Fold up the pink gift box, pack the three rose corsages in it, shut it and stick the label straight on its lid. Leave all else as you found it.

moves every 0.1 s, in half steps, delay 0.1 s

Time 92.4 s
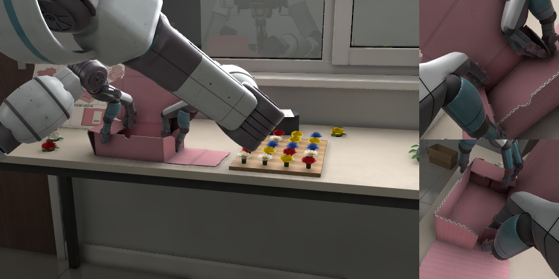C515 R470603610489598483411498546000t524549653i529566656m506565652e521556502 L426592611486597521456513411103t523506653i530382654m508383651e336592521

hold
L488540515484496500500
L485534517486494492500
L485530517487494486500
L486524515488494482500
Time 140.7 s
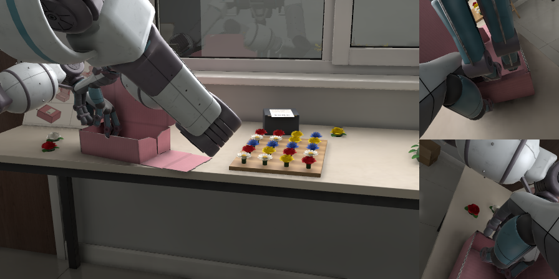C515 R406582612497600508414494551025t521536653i530581655m506581654e499562514 L406604630497600494403499524004t519445651i529424655m506416652e326563552

hold
hold
hold
R506510502498500501500
R508516500495500503500
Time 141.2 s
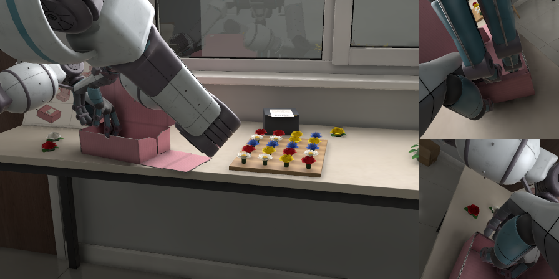C515 R406582612497600508414493551025t521536653i530581655m506581654e499563513 L406604630497600494403499524004t519445651i529424655m506416652e326563552

R506520500
R501522502
R501524502
R503528503 L499524502498500506500
R504534501i500503500 L502524501501500511500
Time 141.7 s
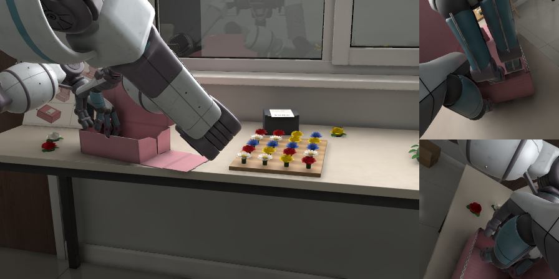C515 R407585611495600507414492551022t521536653i530577654m506579653e499564511 L406604630497600494403498524004t519445651i529424655m506416652e326563552

R504540501 L502524501506500516500
R504546501i500506501m500504502 L504524501509500521500
R501548502m500506503 L504524499510502523500
R502552501i500504501m500507504 L504524499510502525500
R504558501i500503501m500507504 L504522499510500523500
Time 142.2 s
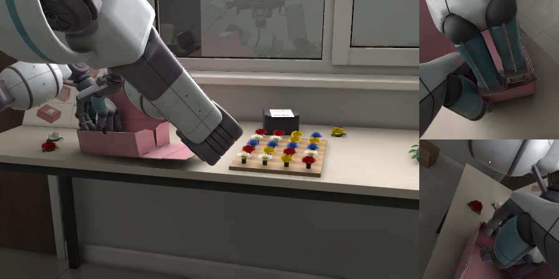C515 R408588611493599509414490551023t521536653i530581654m506577652e500566509 L406604630484599502404484524006t518447651i529425654m506417652e326562553

R504558501i500503501m500507504 L504524501509500521500
R501556502m500508505 L502524501507500519500
R497544505m500509505
R494532507m500511506 L499522504
R494530509i500505501m500512506
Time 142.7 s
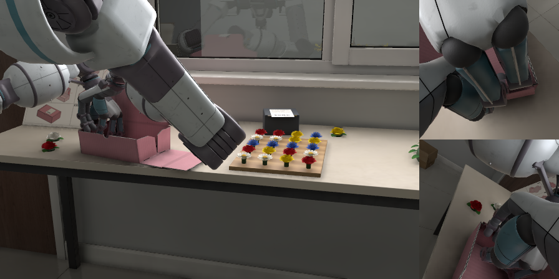C515 R409588611492599511415488551021t521536653i530579654m506576653e501567508 L407604630472596508407471522006t518449652i528425654m506417652e327561554

Rm500513506
R494532507i500505501m500514505
Ri500505501m500515505
R495530505i500505501m499516505
R497516505m499517505 L495522505495502497500
R498500506m499517505e499482518 L494522507489502487500
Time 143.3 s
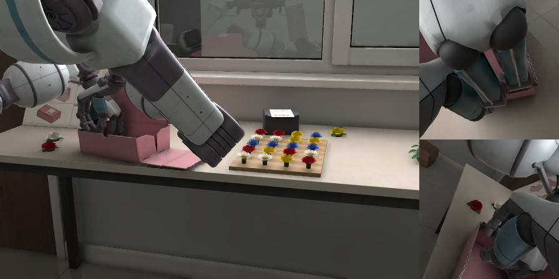C515 R409588611493599510415489551023t521536653i530581655m506577654e500567509 L407604630473596507406472522006t518449652i529426654m506417652e326561554

R496484507493500496500i500502500m499516504 L492522506486500482500
R492470508495502497500i500497499 L493522504486500482500
R485472510496502499500m500506501 L493522504487500480500
R480482513m500502500 L493522504487500480500
R485494510i500498500m500493498 L495520503490500489500
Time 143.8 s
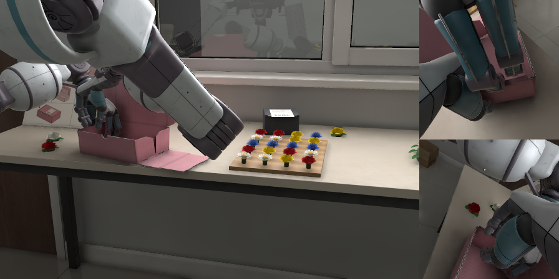C515 R407583612495600507415492552031t521536653i530582655m505592658e500563512 L406604630490599497403491524004t518447651i529425654m506417652e326562553

Ri500499500m500489497
hold
Rm501494498
hold
hold
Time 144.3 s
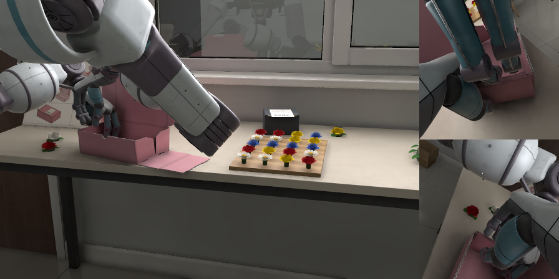C515 R406582613495600506415493552025t521535653i530581655m506581655e498562514 L406604631496600494403497524004t518446651i529425655m506417652e326563552

R499504502
hold
R500504500
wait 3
R499512504500502500500
R497520503
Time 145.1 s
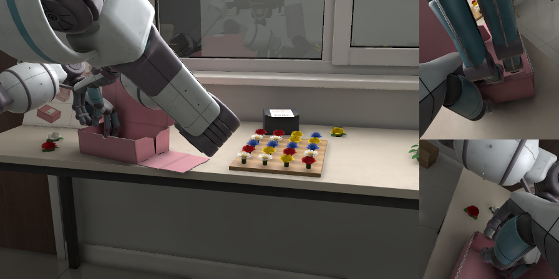C515 R405582612495600506415493552025t521535653i530581655m506581655e498562514 L406604631495600494403497524004t518446651i529425655m506417652e326563552

R498526501
R501524502
R503528503
R504538501
R504548501m499501500
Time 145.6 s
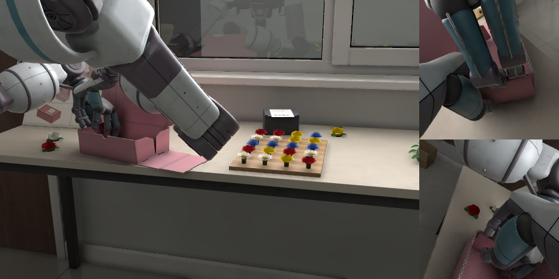C515 R405585612494600507416491553024t521535653i530580654m506579654e498564512 L406604630495600494403497524004t518446651i529425655m506417652e326563552

R506556500
R506560500i500502502m499503501 L501520502498502499500
R508562500
Ri501503502m500504502
Ri501503502
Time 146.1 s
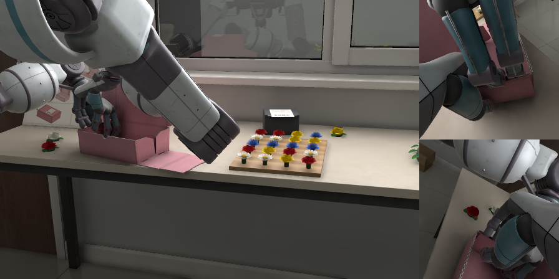C515 R405585612491599509416487553023t521536653i529579653m505579653e498566511 L406604630496600494403498524004t518446651i528425655m506417652e326563552

R506562502m500504502
Ri501503503
Lt506481492i501517494m500504499
R504562501493500488500m500505502 L501516502t502493498i500506499m500501500
R504564501m500505502 L501514502t500501500i499500500m500499500
Ri501504502 L502510501i499499500
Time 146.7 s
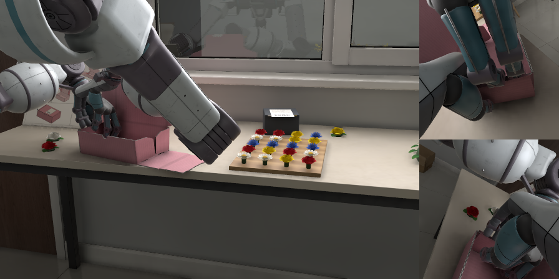C515 R405585612490599509416487553024t521536653i530579654m506580654e498566511 L406604630496600494403498524005t518446651i529424655m506416653e326563552

L501508502m500499500
Rm500504502
Lm500501500
Ri500504502
Lm500502500
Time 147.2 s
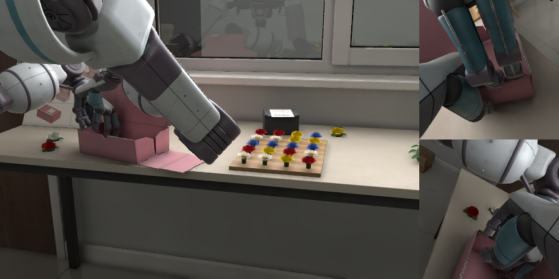C515 R405585612490599509416487553024t521536653i530580655m506581654e498566511 L406604630496600494403497525008t516449651i528423655m506417653e326563552

Lt502498499m500502500
hold
R504562501 Lt503497499
R502548501m499504502
R499534502 Lt503496499
R498518501i500504501 Lm500502500
R499502502
R509480498m500503501 Lt502495499m500502499
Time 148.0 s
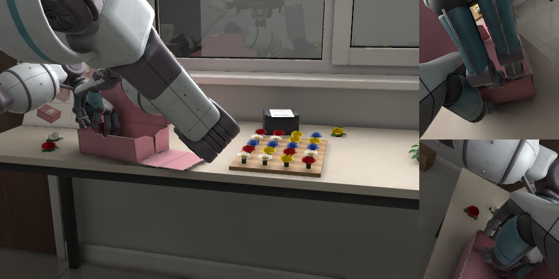C515 R405584612492599507416489553025t521536653i530581656m505582655e498565512 L406604630496600493403497525008t518449651i528423655m506417653e326563552

R521462491i500501500
R547464479501500496500i500497499m500499499
R566484468503500497500m500497498 Lm500503499
R570498469 Lt501495498i500500499
R559500474501502498500i500499499
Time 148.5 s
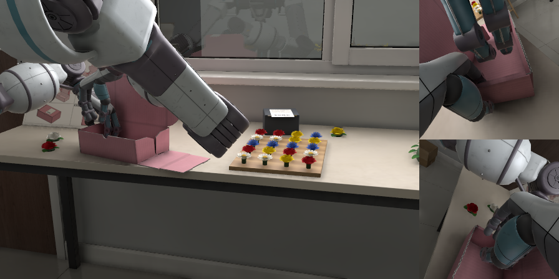C515 R413578609496600508416493553026t521536653i530582655m505583655e505562510 L406604631496600493403498525007t518448651i528423655m506417653e326563552

R533502486
Li500501500m500504499
hold
R499502502 Li500502500
hold
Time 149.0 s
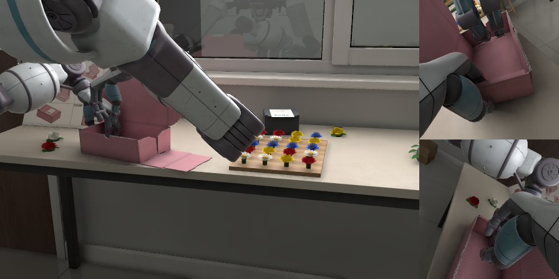C515 R421578605497600508416493554025t521535653i530581654m505581654e511563505 L406605631496600493403498525007t518447651i528422654m506417653e326563552

hold
R501502498 Lm500504498
R501500498 Lt500496498
hold
Li500502500
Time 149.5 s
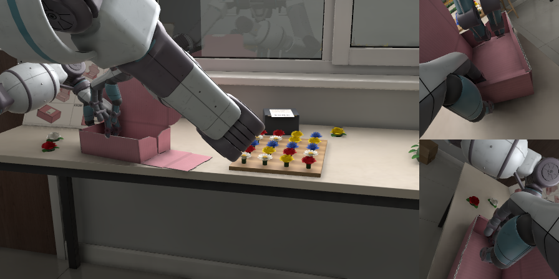C515 R421578605497600508416493554025t521535653i530581654m505581654e511562505 L406605631496600493403498525007t518448651i528423654m506418652e326563552

Lt500495499m500504499
hold
Rt500498501i500502501m500499500 Lt500494499
Rt500488502i499514503m501491495
Rt500472503i496531503m502478473 Lt500494498
Rt500459499i494541498m502476453
Rt501467498i493531496m500484453
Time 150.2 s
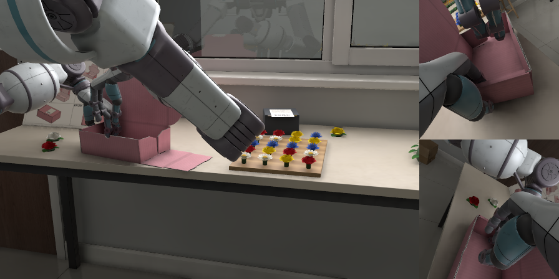C515 R421578605497600508416493554039t521523655i529596658m508570645e511562505 L406604631496600493403498525006t518448651i528423655m506418652e326563552

Rt500477496i497520495m500496469
Ri497508497m501498488
Rm501499493 Li500501499
Rm501499496
Lt500494497
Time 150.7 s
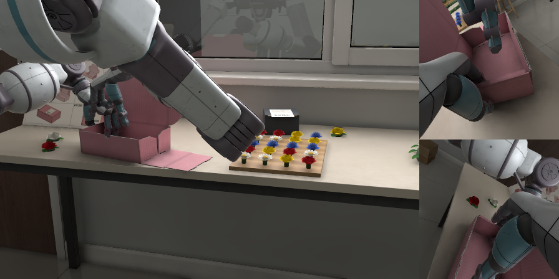C515 R421578605497600508416493554082t521487652i522625654m508554596e511562505 L406605631496600493403498525006t518448651i528423655m506418652e326563552

R509500496t500503501i499496500 Lt505495498i501508498m500501501
R526498486t500506501i499493500 Lt506484494i501516495m500504499
R546498475t500509501i499491500 Lt507475489i501521492m500507498
R561498467t500510501i500493499e552494460 Lt505475489i500519493
R568496464t500511500i500493499
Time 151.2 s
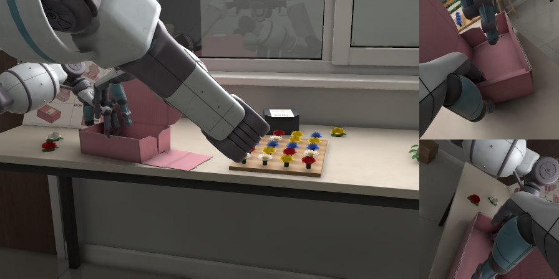C515 R426577602497600508416493554072t521493653i521616655m508554593e515562502 L406605631496600493403498525004t519447651i530425654m506419653e326563552

R571494465t500511500i500492500 L500510500
R571496465t500510500i500490496 L500514500
R571498465t500509499i501489490 L498518499
R572502470499500502500t500509494i502490485 L500522500
R577506477499502502500t501510488i503491485 L500528500
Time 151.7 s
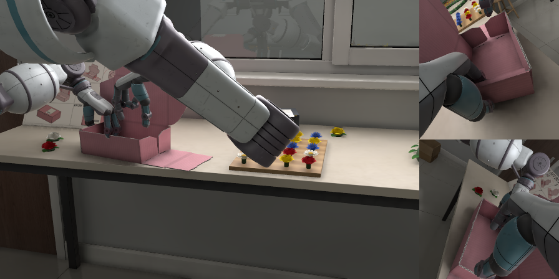C515 R446576592497600509416493554045t521510653i522598648m508554593e531560486 L406605631497600494403498525004t519447651i530425654m506419652e326563552

R577514481499504504500t502510484i501497492 L498530499
R579518490499506504500t502505489i501496495 L498530499499500504500
R578524496498508506500t501505491
R579526500498508506500t500502499i500499500
R579528500499508504500t500508497i501495498m500500497
